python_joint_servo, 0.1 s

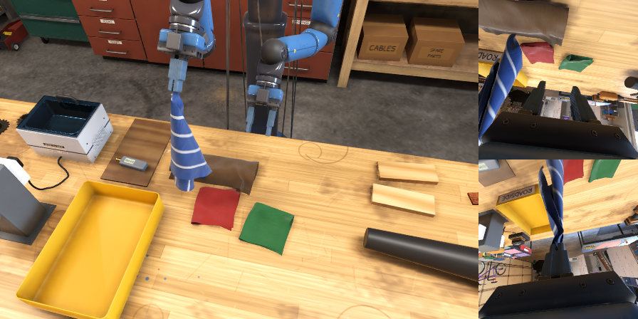R joints -16 23 128 -18 -109 12, 579 -140 1284, 68 -10 -73, 14 99 -1, 2. L joints -28 -7 120 -16 -69 21, 504 50 1081, 72 -10 -69, 13 99 -1, 48. Torso joints 845. Camera 1181 131 1799, -61 -13 -78, -16 99 -4
right.servo_j([-0.279, 0.394, 2.235, -0.309, -1.906, 0.209])
right.gripper.move(0.002)
left.servo_j([-0.496, -0.118, 2.091, -0.273, -1.210, 0.359])
left.gripper.move(0.048)
torso.move(0.845)

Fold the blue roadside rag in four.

right.servo_j([-0.330, 0.409, 2.193, -0.409, -1.888, 0.286])
right.gripper.move(0.000)
left.servo_j([-0.479, -0.136, 2.094, -0.210, -1.128, 0.286])
